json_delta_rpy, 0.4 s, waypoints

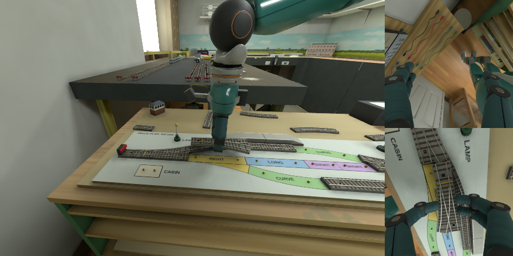R 339 -306 52, 1 -2 -100, 59 -81 2, 27, tips 0 -25 131, 12 18 131, -12 21 131. L 272 377 342, 0 0 -100, -9 -100 0, 126, tips 0 75 145, 12 -74 147, -12 -74 147. Base. Head -43 30. Camera 174 -62 255, 64 -59 -49, -68 -73 0

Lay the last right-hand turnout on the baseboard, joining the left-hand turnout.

{"right": {"position": {"x": -15.7, "y": 23.2, "z": -16.0}, "rotation": {"roll": 1.0, "pitch": 0.1, "yaw": -0.8}, "grip": 0.10, "thumb": {"thumb_x": 0.0, "thumb_y": 14.5, "thumb_z": -7.6}, "index": {"index_x": 0.0, "index_y": -11.5, "index_z": -5.6}, "middle": {"middle_x": 0.0, "middle_y": -11.0, "middle_z": -5.0}}, "head": {"pan": 0.2, "tilt": -0.1}}
